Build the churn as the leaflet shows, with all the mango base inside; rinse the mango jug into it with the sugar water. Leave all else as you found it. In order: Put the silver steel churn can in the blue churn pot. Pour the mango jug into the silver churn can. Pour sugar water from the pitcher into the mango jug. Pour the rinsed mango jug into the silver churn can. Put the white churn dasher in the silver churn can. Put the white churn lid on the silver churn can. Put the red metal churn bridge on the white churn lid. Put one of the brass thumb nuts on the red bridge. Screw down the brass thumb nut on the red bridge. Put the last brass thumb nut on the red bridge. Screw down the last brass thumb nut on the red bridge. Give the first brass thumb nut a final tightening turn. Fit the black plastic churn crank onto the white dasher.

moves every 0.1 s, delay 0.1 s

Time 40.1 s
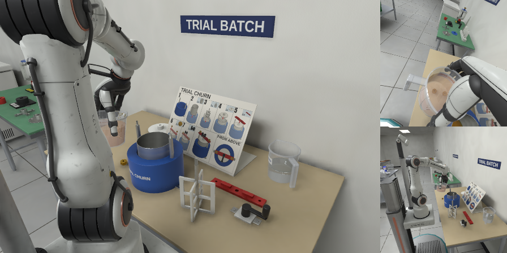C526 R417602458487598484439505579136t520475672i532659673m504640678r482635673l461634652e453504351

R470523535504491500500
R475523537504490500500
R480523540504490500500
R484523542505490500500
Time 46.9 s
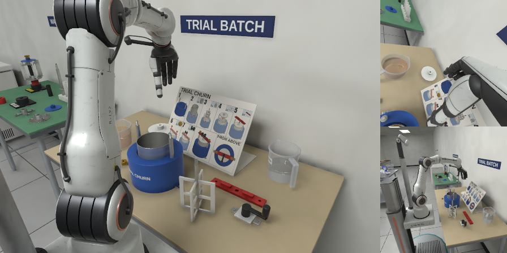C526 R471582503499600500495500600136t521486676i530647677m505647678r482647672l461646646e459508368

R551499481499510499500
R550498481500510499500
R550499481500510498500
R549499481499510498500
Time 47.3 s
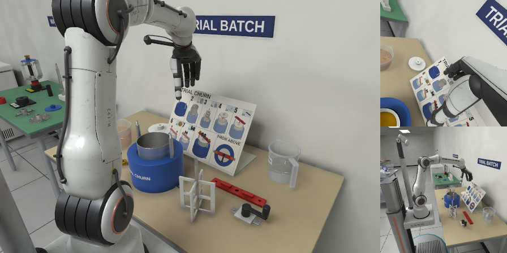C526 R493582495499600500511500599136t521486676i530647677m505647678r482647672l461646646e462507364

R550499481499511499500
R550499481500511499500
R550499481500510499500
R549499481499510499500
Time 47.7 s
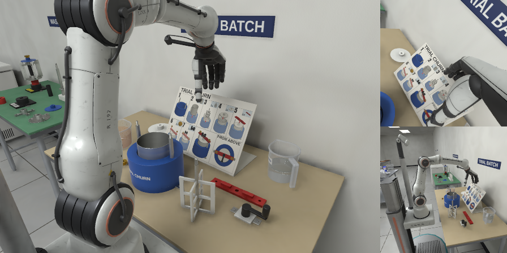C526 R515582487499600500527500596136t521486676i530647677m505647678r482647672l461646646e465507363

R549499481499511499500
R550498481500511499500
R550498481500511499500
R550499481500510499500
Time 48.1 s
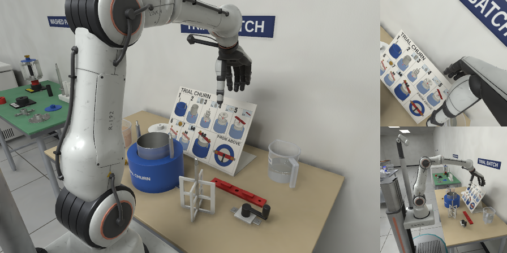C526 R537581479499600500543501590136t521486676i530647677m505647678r482647672l461646646e469508363

R550499482500510498500
R549499482500511498500
R549500481500511499500
R549501482500511499500
